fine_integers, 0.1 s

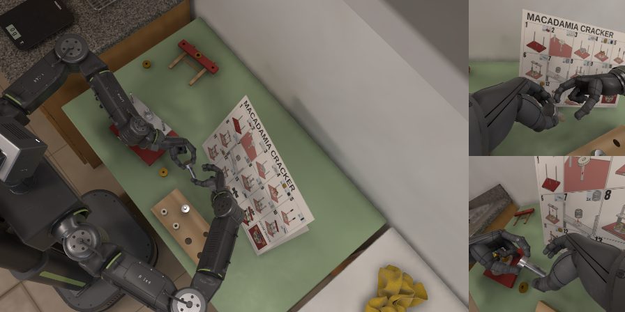R 444 -219 120, -34 82 -46, 91 17 -37, 48, tips 12 9 105, 20 69 105, 6 70 105, -8 34 56, -18 33 50. L 439 -170 132, -12 -74 -66, -99 6 12, 22, tips 12 -20 104, 21 -53 105, 5 -56 105, -9 -36 47, -18 -35 43. Base. Camera 186 -569 1550, 25 21 -94, 74 -67 4
44366,-21939,12009,-15001,-14505,-4617,4800,1225,887,10488,2018,6912,10503,565,6982,10534,-808,3360,5564,-1822,3264,5004,43874,-17002,13227,16741,-16801,6302,2229,1239,-1988,10445,2074,-5348,10550,512,-5606,10506,-862,-3569,4690,-1828,-3520,4262,0,0,0

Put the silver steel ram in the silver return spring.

45037,-23738,12807,-14999,-14514,-4613,4748,1271,850,10486,2015,6930,10503,560,6937,10530,-833,3364,5517,-1810,3252,4948,43869,-16987,13261,16739,-16797,6304,760,1431,-3517,10050,1925,-4575,10327,496,-4818,10242,-889,-3505,4744,-1800,-3519,4264,-1,-2,3
